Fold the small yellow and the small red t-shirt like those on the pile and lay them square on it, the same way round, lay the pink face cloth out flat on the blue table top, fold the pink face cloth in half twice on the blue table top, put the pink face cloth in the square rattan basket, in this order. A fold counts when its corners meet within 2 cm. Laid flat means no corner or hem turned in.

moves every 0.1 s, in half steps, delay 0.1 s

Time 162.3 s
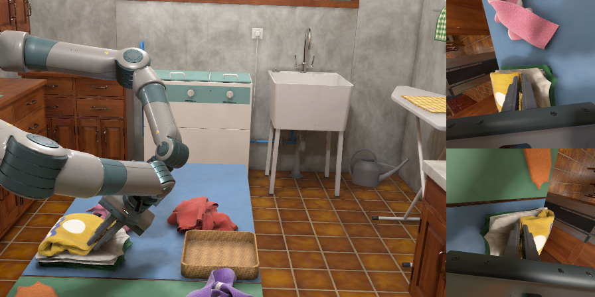C517 R424661543436575519424435502007e419579466 L428660576435576502576565497007e434560636

R508526501500500504500 L510532501500500504500
R506520501 L504522502
R504518500 L504516502
hold
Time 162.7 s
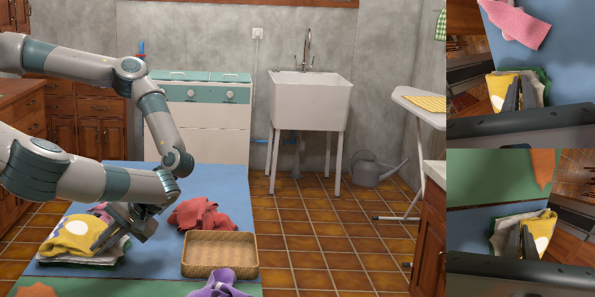C517 R426664543434573520426433502007e419582469 L430664576432574502574568497008e433567632

hold
hold
hold
R500502500 L500500502
R498494500 L498492502
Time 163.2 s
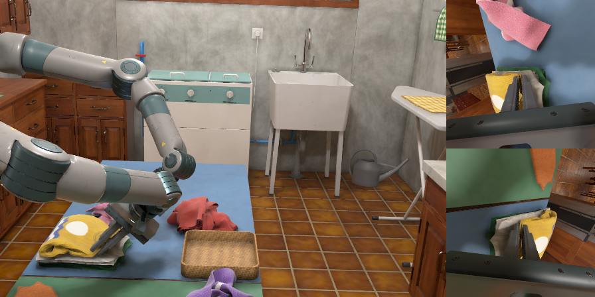C517 R426664543434572520427432502007e419583470 L430664576432573502573568497008e433568632

R494488501 L494488503
R488484501500500498517 L488484501500500496517
R484482502 L484484502
R484484502500500498524 L482482502500500498528
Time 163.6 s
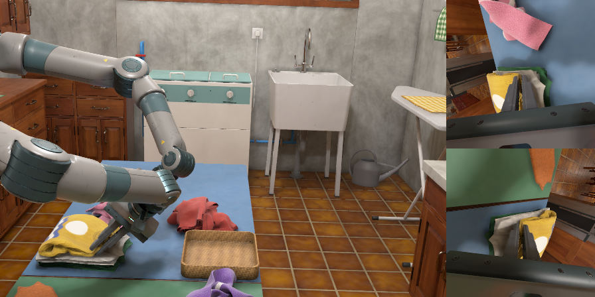C517 R425663543434573520426432502020e419582468 L429663576432574502574568497016e433566633

R484486502 L484484502
R488492501 L488492501
R494494501 L496492500
R502494502 L504492502
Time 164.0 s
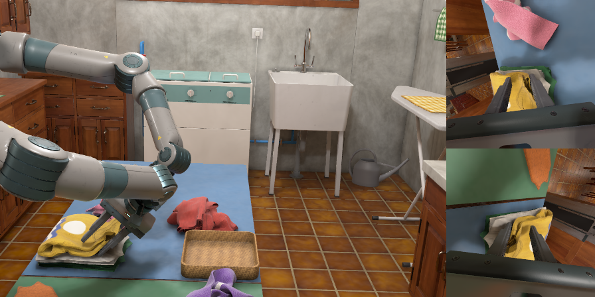C517 R424661543435573519426433502044e419581467 L427661576433574502574567497044e434564635

R514494503 L516492500
R528492501 L528492501
R542490502 L542492502
R550488501 L548490501
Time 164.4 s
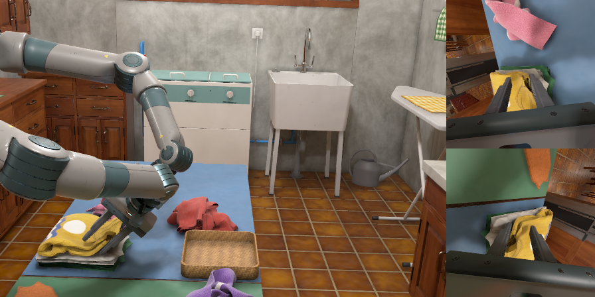C517 R425660543435573520426433502044e419580468 L429660576433574502574567497044e434563634

R552486501e520488538 L552486501
R552482501 L550482501
R550474501 L550476501
R546470501 L546470501
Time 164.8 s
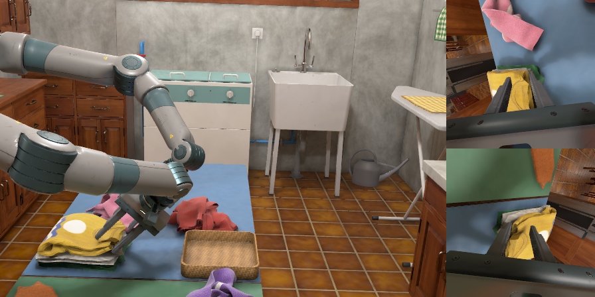C517 R434658543434573520426433502044e422579472 L438658576433574502574567497044e434565630

R544466502 L546464501
R544464502 L542462502
R538466502 L538466500
R530470501 L530470501
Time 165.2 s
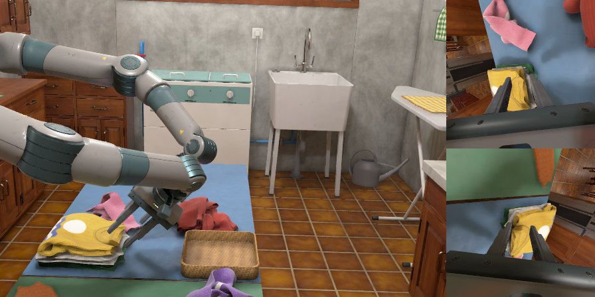C517 R441653543435573520426433502044e424576477 L445653576433574502574567497044e434564626

R522478500 L522478502
R514482501 L512484501
L506490501
R502494502
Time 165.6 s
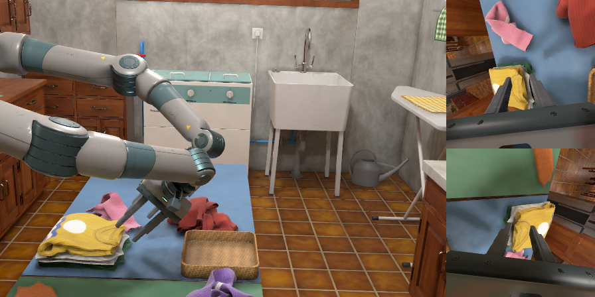C517 R446650543434573520426433502044e425574479 L450649576433574502574567497044e434563623

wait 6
R496498500
hold
hold
R498498500
